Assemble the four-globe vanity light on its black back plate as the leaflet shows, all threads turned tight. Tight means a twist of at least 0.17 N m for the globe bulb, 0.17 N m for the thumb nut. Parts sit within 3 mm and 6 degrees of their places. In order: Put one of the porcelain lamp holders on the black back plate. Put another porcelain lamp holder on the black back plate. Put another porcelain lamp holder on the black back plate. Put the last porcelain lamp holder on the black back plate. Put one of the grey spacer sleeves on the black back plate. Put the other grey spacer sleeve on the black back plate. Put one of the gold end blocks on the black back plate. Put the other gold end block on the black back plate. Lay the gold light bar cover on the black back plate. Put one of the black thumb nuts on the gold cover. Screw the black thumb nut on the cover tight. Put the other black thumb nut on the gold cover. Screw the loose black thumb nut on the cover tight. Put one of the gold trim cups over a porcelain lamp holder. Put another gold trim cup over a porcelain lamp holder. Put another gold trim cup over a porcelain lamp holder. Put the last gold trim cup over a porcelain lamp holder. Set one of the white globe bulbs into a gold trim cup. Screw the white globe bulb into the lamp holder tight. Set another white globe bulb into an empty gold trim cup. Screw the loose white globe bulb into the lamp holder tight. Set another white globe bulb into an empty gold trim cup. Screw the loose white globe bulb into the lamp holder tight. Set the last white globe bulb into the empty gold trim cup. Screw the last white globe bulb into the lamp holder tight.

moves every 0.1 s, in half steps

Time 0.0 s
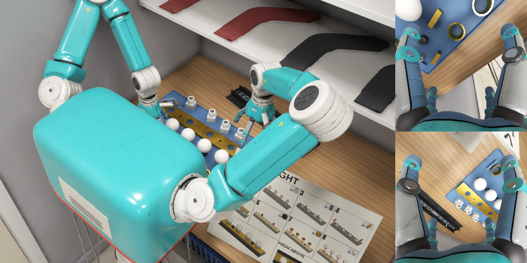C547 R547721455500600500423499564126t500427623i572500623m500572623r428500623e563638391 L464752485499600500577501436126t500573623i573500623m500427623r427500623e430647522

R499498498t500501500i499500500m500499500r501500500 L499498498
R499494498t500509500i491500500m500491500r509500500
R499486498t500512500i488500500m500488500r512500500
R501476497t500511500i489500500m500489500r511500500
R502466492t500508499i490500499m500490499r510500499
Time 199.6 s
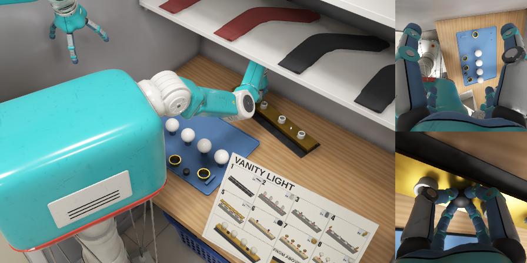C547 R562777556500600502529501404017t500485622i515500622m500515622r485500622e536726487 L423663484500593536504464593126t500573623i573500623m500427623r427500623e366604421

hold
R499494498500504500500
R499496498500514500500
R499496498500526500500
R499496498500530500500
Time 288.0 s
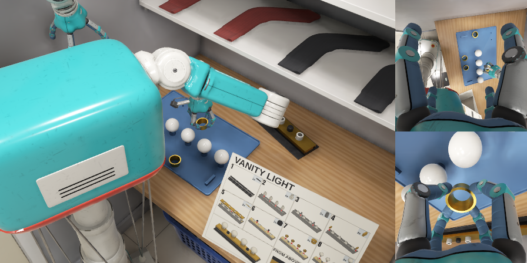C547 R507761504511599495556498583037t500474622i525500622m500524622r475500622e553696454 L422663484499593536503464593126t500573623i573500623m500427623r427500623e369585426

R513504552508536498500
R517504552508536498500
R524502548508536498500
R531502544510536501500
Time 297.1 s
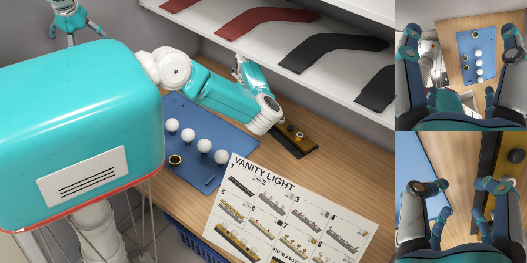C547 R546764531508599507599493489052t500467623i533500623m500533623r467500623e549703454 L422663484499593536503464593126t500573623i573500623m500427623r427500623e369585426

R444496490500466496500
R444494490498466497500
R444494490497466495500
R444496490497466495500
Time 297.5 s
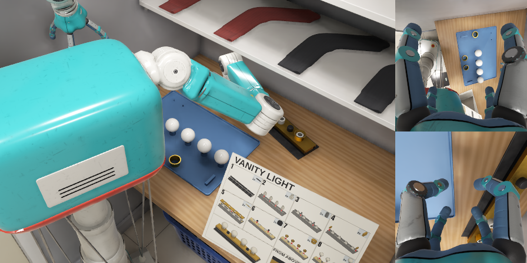C547 R534764529510599509598489515052t500467623i533500623m500533623r467500623e549702454 L423663484499593536503464593126t500573623i573500623m500427623r427500623e369585426

R444496490497464495500
R444496490496464497500e503492514
R443496488496466497500
R445496487495466496500
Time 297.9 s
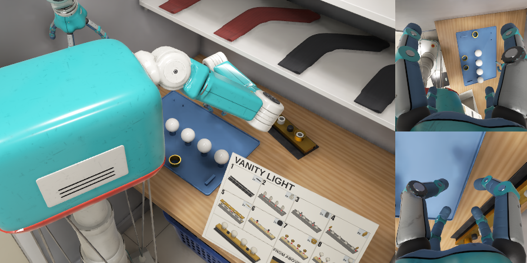C547 R521763526511599509590486541052t500467623i533500623m500533623r467500623e550701456 L423663484499593536503464593126t500573623i573500623m500427623r427500623e369585426

R446496482494464497500
R447494479493464499500
R450494475493466499500
R451496470492466502500
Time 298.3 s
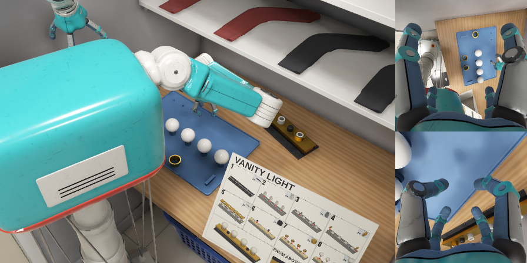C547 R510762521511599508576487564052t500467623i533500623m500533623r467500623e550701460 L422663484499593536503464593126t500573623i573500623m500427623r427500623e369585426

R454496466492466502500
R459496463492466502500
R462496460493464504500
R464496456493464504500
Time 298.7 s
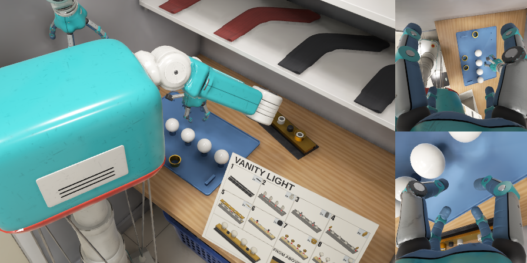C547 R501762513508600505556492582052t500467623i533500623m500533623r467500623e550700460 L422663484499593536503464593126t500573623i573500623m500427623r427500623e369585426

R467496452494464506500
R471494452494466506500
R475494450494466506500
R475496450494464506500
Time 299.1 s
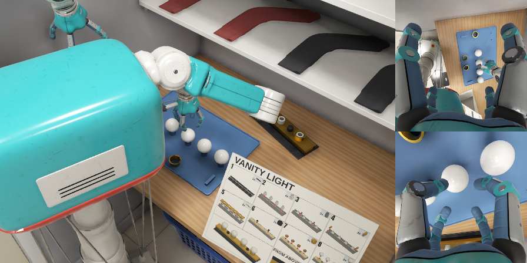C547 R494761502503600502532497595052t500467623i533500623m500533623r467500623e552698459 L422663484499593536503464593126t500573623i573500623m500427623r427500623e369585426

R476496449495464507500
R476496449495464507500
R478504448497466506500
R479514450497466506500
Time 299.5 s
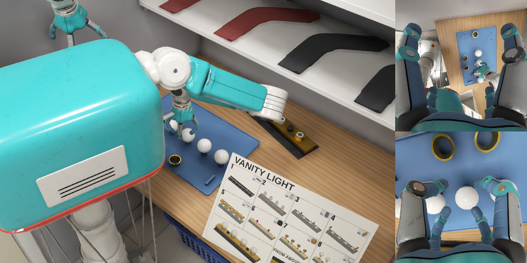C547 R489762491498600499506501600052t500467623i533500623m500533623r467500623e554695457 L422663484499593536503464593126t500573623i573500623m500427623r427500623e369585426

R482526451497466506500
R484536454497470506500
R490536465498478505500
R493526479499486503500
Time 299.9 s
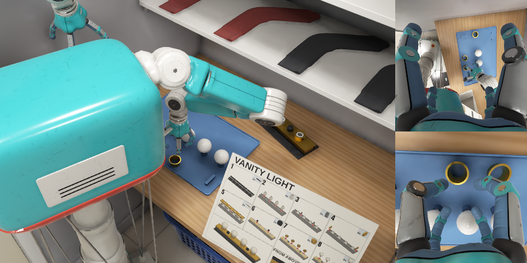C547 R486769481494600496483503599052t500467623i533500623m500533623r467500623e553696454 L422663484499593536503464593126t500573623i573500623m500427623r427500623e369585426

R496514489
hold
hold
hold
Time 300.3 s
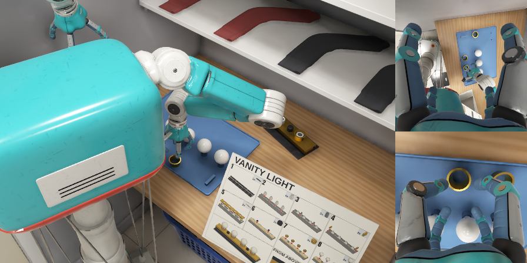C547 R485771480494600496481503598052t500467623i533500623m500533623r467500623e553697454 L422663484499593536503464593126t500573623i573500623m500427623r427500623e369585426

R500510496
R497524490
R494538485501500502500
R493546483
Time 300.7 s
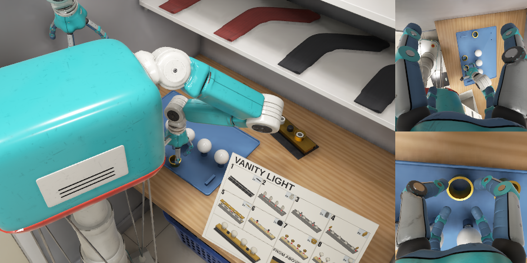C547 R484778478494600496481502598052t500467623i533500623m500533623r467500623e551700452 L422663484499593536503464593126t500573623i573500623m500427623r427500623e369585426

R497542486
R499530494
R500514500
hold
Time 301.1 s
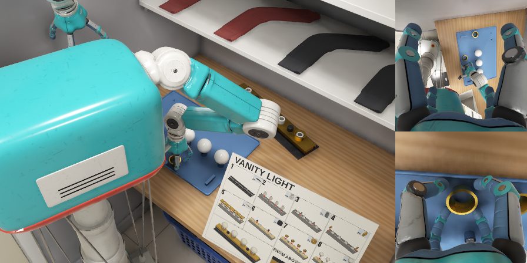C547 R484783477493600496481502598052t500467623i533500623m500533623r467500623e549703450 L422663484499593536503464593126t500573623i573500623m500427623r427500623e369585426

hold
Rt500505500i496500500m500496500r504500500
Rt500506500i495500500m500495500r505500500
Rt500506500i495500500r505500500
Rt500506500i495500500m500495500r505500500
Rt500506500i495500500m500495500r505500500
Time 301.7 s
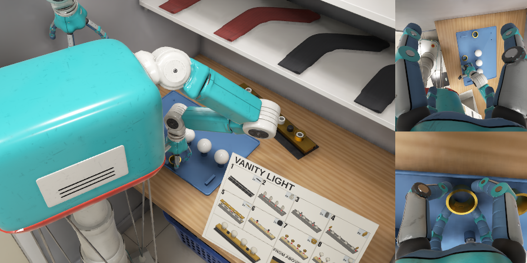C547 R484783477493600496481502598041t500474623i528500623m500528623r472500623e549703450 L422663484499593536503464593126t500573623i573500623m500427623r427500623e369585426

Rt500506500i495500500r505500500
Rt500501500i495500500m500501500r505500500
Rt500504499i496500499m500496499r504500499
Rt500508496i490500496m500488496r510500496
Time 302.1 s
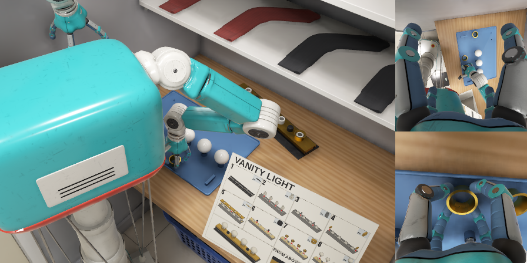C547 R484783477493600496481502598038t500476624i526500624m500528623r475500624e549703450 L422663484499593536503464593126t500573623i573500623m500427623r427500623e369585426

Rt500513494i484500493m500482493r516500493
R499496498t500513494i483500492m500482492r517500492
R499484498
R499470503i484500493m500483493r516500493
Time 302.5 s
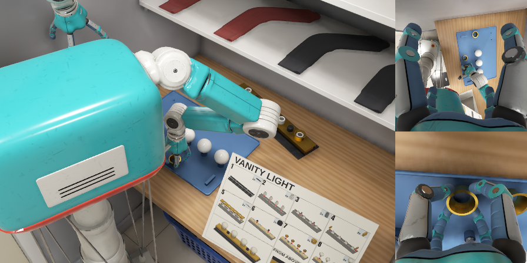C547 R483782477493600496481502598034t500478623i524500623m500526623r476500623e549703450 L422663484499593536503464593126t500573623i573500623m500427623r427500623e369585426

R498452513501506497500
R496436523503514494500
R496432539506522490500
R497438552509528488500
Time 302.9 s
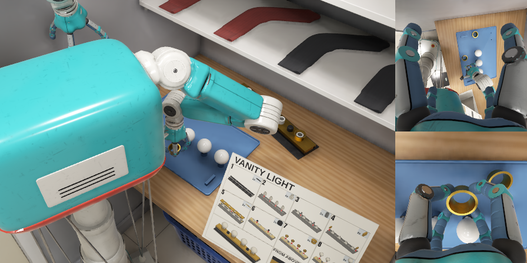C547 R483770481498600499490501600034t500478623i524500623m500526623r476500623e550702453 L423663484499593536503464593126t500573623i573500623m500427623r427500623e369585426

R501456564511532487500e484518534
R507474570509534488500
R514484575510536490500
R517490575510536490500
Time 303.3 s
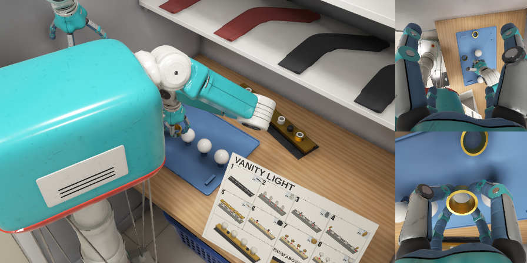C547 R485763497507600506516493598034t500478623i524500623m500526623r476500623e546706459 L422663484499593536503464593126t500573623i573500623m500427623r427500623e369585426

R520492573510534490500
R525492573511534491500
R531492572509534495500
R538492568507534496500
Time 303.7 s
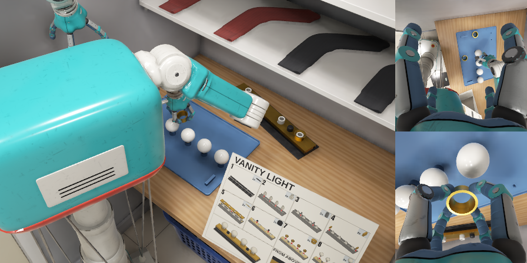C547 R490762513515598510540484590034t500478623i524500623m500526623r476500623e542709465 L422663484499593536503464593126t500573623i573500623m500427623r427500623e369585426

R545492560503532498500
R552492556503534501500
R559492549501534502500
R568492540500534504500
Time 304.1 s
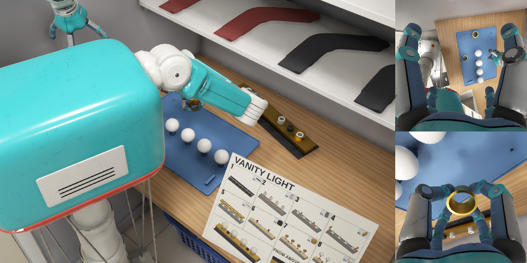C547 R501761526517598507562483577034t500478623i524500623m500526623r476500623e541709468 L422663484499593536503464593126t500573623i573500623m500427623r427500623e369585426

R574494530498534505500
R578496521498534505500
R577498515501534506500
R578500509503534505500e515488482
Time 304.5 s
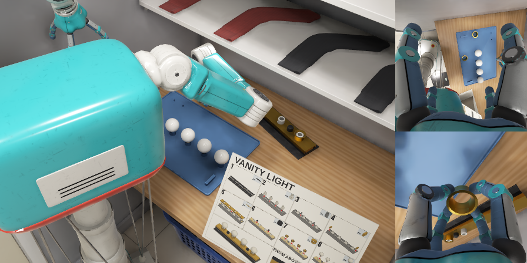C547 R517760532513599502581488558034t500478623i524500623m500526623r476500623e544706465 L422663484499593536503464593126t500573623i573500623m500427623r427500623e369585426

R579502506504534503500
R580502504505534502500
R580504499506534503500
R578506496507534505500
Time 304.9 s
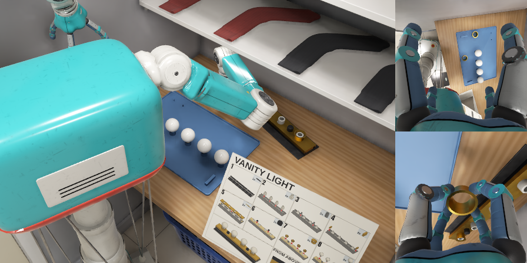C547 R534761533511599502593489535034t500478623i524500623m500526623r476500623e547705460 L422663484499593536503464593126t500573623i573500623m500427623r427500623e369585426

R579508495509534504500
R579508495508534502500
R578508491508534502500
R577508490507534505500
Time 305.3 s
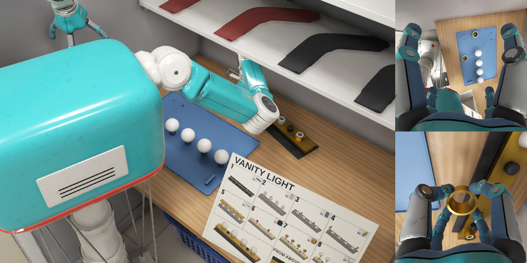C547 R552764533508599506599491509034t500478623i524500623m500526623r476500623e547705456 L423663484499593536503464593126t500573623i573500623m500427623r427500623e369585426

R577510487507534505500
R576510485506532506500
R575510483505534509500
R574510484505534509500
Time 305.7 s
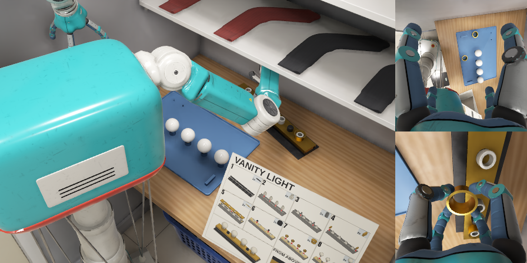C547 R569767530504600508598498482034t500478623i524500623m500526623r476500623e548705455 L423663484499593536503464593126t500573623i573500623m500427623r427500623e369585426

R569510485502530508500
R562508484501528506500
R544506489500520504500
R526506493499512503500
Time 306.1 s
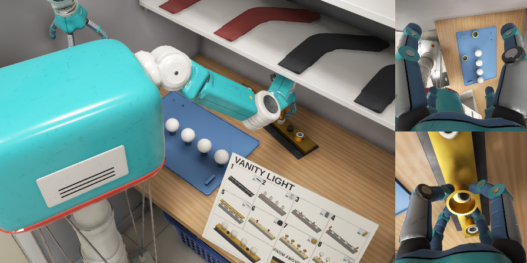C547 R582769527500600509593504463034t500478623i524500623m500526623r476500623e548703459 L423663484499593536503464593126t500573623i573500623m500427623r427500623e369585426

R511504496500506500500
hold
hold
Ri484501494r516501493
Ri484501494r516501493
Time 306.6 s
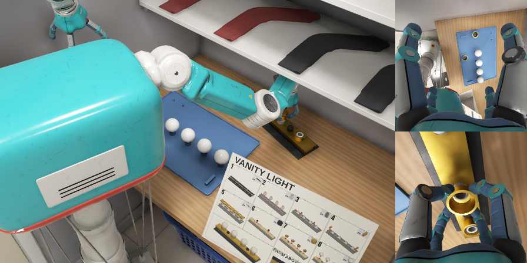C547 R583770527500600509592504460034t500478623i524500623m500526623r476500623e548703459 L423663484499593536503464593126t500573623i573500623m500427623r427500623e369585426

R499502498498500501500i484501494r516501493
R498506497i484501493r516501493
R499506498499500503500i484501493r516501493
R499508498i484501493r516501493
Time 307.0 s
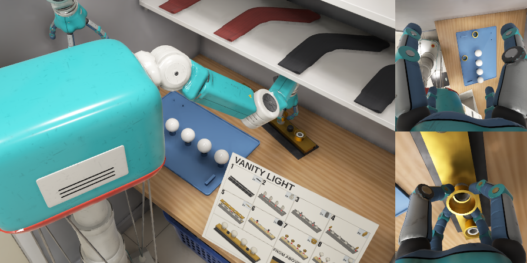C547 R583771527499600508592505460034t500478623i524500623m500526623r476500623e548704460 L423663484499593536503464593126t500573623i573500623m500427623r427500623e369585426

R500508500i484501494r516501493
R500510500i484501494r516501493
R500508500i484501494r516501493
R500508500i484501493r516501493
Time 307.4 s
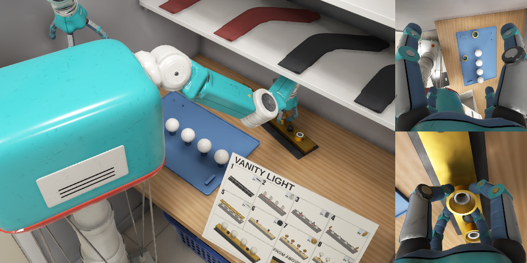C547 R583774527499600508592505460034t500478623i524500623m500526623r476500623e547704461 L423663484499593536503464593126t500573623i573500623m500427623r427500623e369585426

R500508500i484501493r516501493
R499508498i484502493r516502493
R499508498i484502493r516502493
R500508500i484502493r516502493
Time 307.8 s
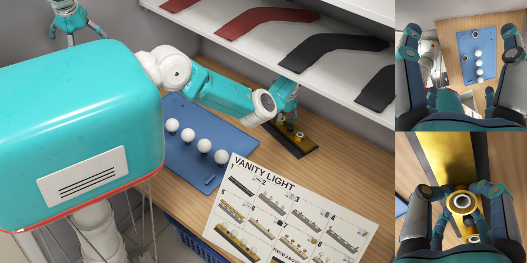C547 R583776527499600508592505460034t500478623i524500623m500526623r476500623e546705462 L423663484499593536503464593126t500573623i573500623m500427623r427500623e369585426

R500506500i484502493r516502493
Ri484502494r516502493
Ri484502494r516502493
Ri484502493r516502493
Rt500509496i487501495m500487495r513501495
Rt500504499i495501499m500495499r505501499
Rt500499500i501500500m500501500r499500500
Rt500498500i502500500m500502500r498500500
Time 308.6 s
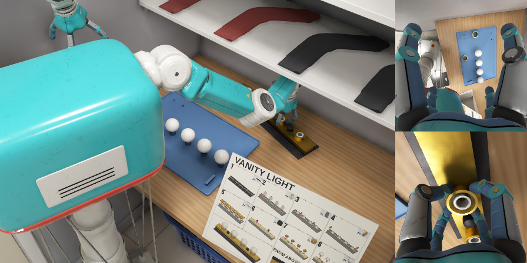C547 R583777527499600508592504460037t500476623i526500623m500527623r475500623e546705462 L422663484499593536503464593126t500573623i573500623m500427623r427500623e369585426

Rt500497500i503500500m500503500r497500500
Rt500496500i504500500m500504500r496500500
Rt500493500i506500500m500506500r494500500
Rt500494500m500503500
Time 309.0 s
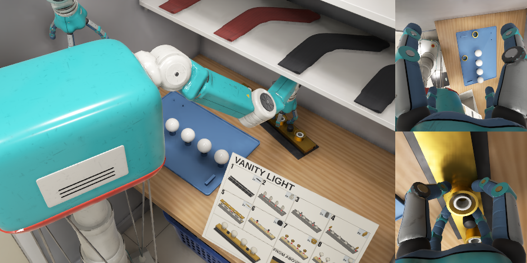C547 R583777527499600508592505460047t500471623i530500623m500532623r470500623e546705462 L422663484499593536503464593126t500573623i573500623m500427623r427500623e369585426

Ri503500500
hold
R500496500
R500484500
R498470501
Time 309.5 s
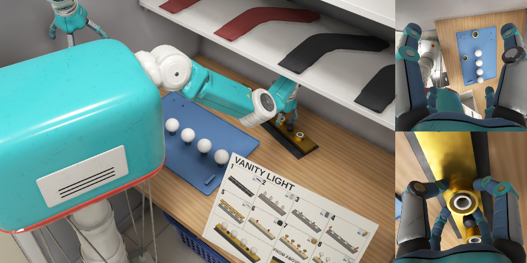C547 R583776527499600508592505460051t500468623i532500623m500532623r468500623e546705462 L423663484499593536503464593126t500573623i573500623m500427623r427500623e369585426

R490458503501496497500
R478450505499490494500
R458458507498480492500
R441474510499472489500e506496474
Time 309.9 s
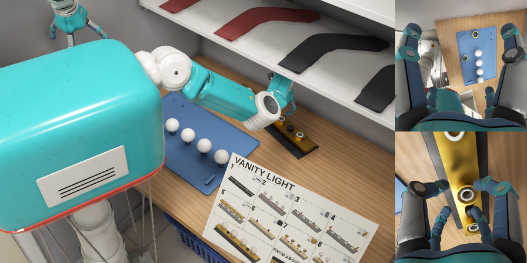C547 R578767528502600508595500468051t500468623i532500623m500532623r468500623e548704457 L423663484499593536503464593126t500573623i573500623m500427623r427500623e369585426

R432484510496468489500e504498477
R427486508496466489500
R424488508494464490500
R424490508493464492500
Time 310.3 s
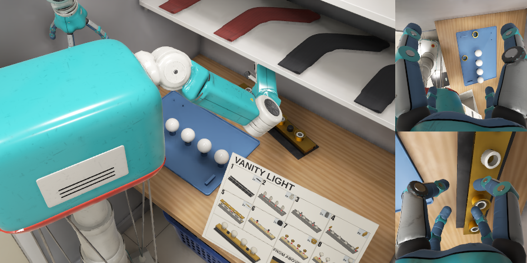C547 R562764529510599506599491493051t500468623i532500623m500532623r468500623e549704453 L422663484499593536503464593126t500573623i573500623m500427623r427500623e369585426

R423490506492464493500
R425490505493466495500
R426492502492466498500
R425492500491464500500
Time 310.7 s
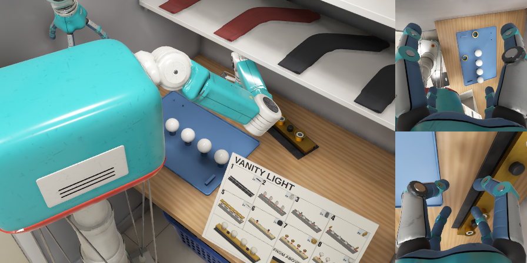C547 R545762530513599504597486521051t500468623i532500623m500532623r468500623e548704455 L422663484499593536503464593126t500573623i573500623m500427623r427500623e369585426

R425492500493464499500
R425494500493466499500
R424494499494466501500
R424494499494464501500
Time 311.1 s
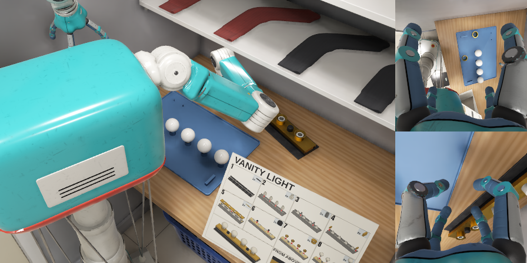C547 R528761529513599502588487546051t500468623i532500623m500532623r468500623e547705459 L422663484499593536503464593126t500573623i573500623m500427623r427500623e369585426

R425496496494464501500
R424498494496464500500
R423498490497464499500
R424498487497466499500e489504525
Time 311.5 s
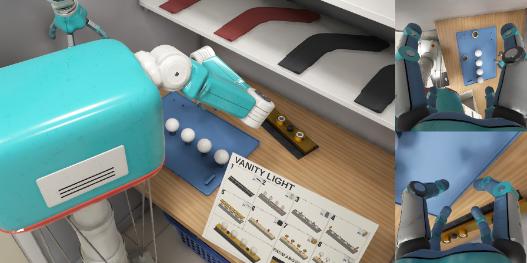C547 R512761527514599502571489569051t500468623i532500623m500532623r468500623e545706464 L422663484499593536503464593126t500573623i573500623m500427623r427500623e369585426

R425500484498466501500
R428500478497464502500
R431502470497464502500
R435502465497464502500
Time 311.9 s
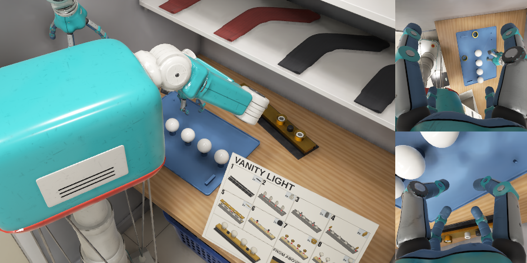C547 R496762523513599504550490586051t500468623i532500623m500532623r468500623e542708468 L422663484499593536503464593126t500573623i573500623m500427623r427500623e369585426

R437502457493464504500
R441502451492466507500
R446502448493466508500
R451502445493464508500
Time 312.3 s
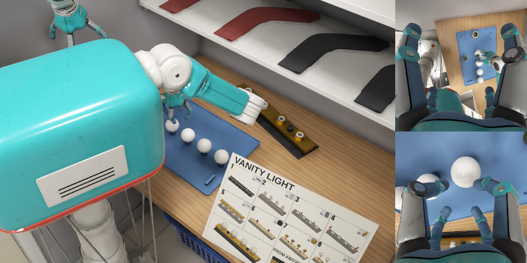C547 R483762512508600502526496597051t500468623i532500623m500532623r468500623e539710469 L422663484499593536503464593126t500573623i573500623m500427623r427500623e369585426

R454504441493464508500
R457510439492466511500
R464520442492468511500
R468530447492470511500
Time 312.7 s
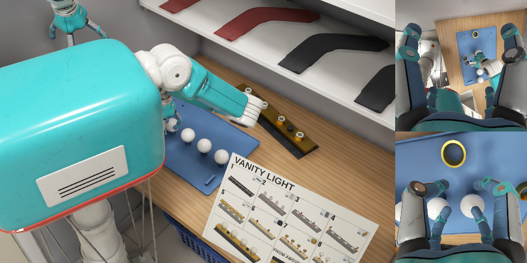C547 R474765499501600498499502600051t500468623i532500623m500532623r468500623e539712467 L422663484499593536503464593126t500573623i573500623m500427623r427500623e369585426

R476532461495478507500
R486528476498486505500
R493514488499492503500
hold
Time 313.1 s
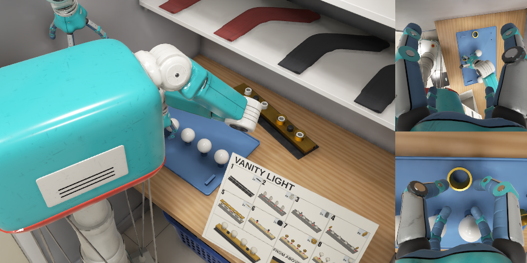C547 R470771493497600496487504599051t500468623i532500623m500532623r468500623e538713464 L422663484499593536503464593126t500573623i573500623m500427623r427500623e369585426

R500498500
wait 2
L500496500
R500496500e506508506 Le495512496
Re507518508 Le494522494
